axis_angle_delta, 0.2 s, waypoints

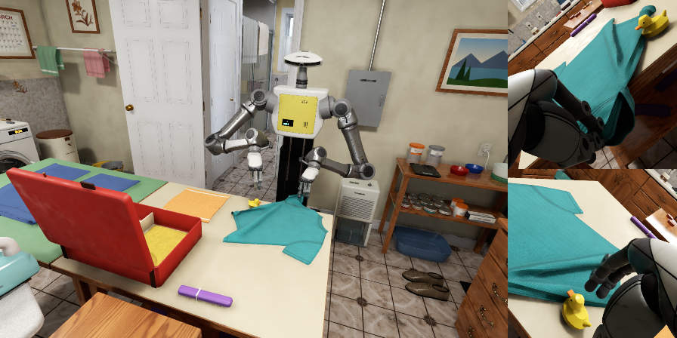R 555 -90 925, 3 3 -100, 94 33 4, 58, tips 13 14 134, 26 87 135, 7 88 135, -11 44 71. L 444 122 848, 21 -3 -98, -97 14 -21, 0, tips 19 -54 132, 29 -61 138, 5 -42 130, -11 -51 131. Base. Camera 1653 225 1497, -88 -27 -40, -31 95 4

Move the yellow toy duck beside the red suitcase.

right position: 1.7 0.6 -1.0; rotation: -0.07 0.06 -1.00 8.6; gripper: 5.4; thumb: 0.0 0.2 0.0; index: 0.0 -0.1 0.0; middle: 0.0 -0.2 0.0; ring: 0.1 0.0 0.0
left position: -0.1 0.1 -0.1; rotation: 0.43 0.62 -0.65 0.2; gripper: 0.0; thumb: 0.3 -2.5 -1.4; index: -1.0 2.9 -1.3; middle: 0.0 0.1 -0.1; ring: 0.0 -0.1 0.0
